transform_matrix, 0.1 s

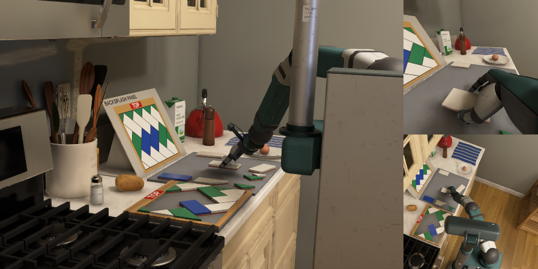R 626 525 48, 2 67 -74, 100 -3 0, 31, tips 15 15 124, 15 77 125, 6 45 63. Base. Camera -1211 11 540, 93 31 -20, 32 -95 3
matrix: 0.020 1.000 0.015 0.626 0.745 -0.025 0.667 0.525 0.667 -0.002 -0.745 0.048; gripper: 0.031; thumb: 0.015 0.015 0.124; index: 0.015 0.077 0.125; middle: 0.006 0.045 0.063
base: 0.000 0.000 0.000

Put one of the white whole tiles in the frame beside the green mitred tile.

matrix: -0.003 1.000 -0.011 0.601 0.753 0.010 0.658 0.528 0.658 -0.006 -0.753 0.063; gripper: 0.016; thumb: 0.016 0.025 0.123; index: 0.016 0.067 0.124; middle: 0.007 0.045 0.063
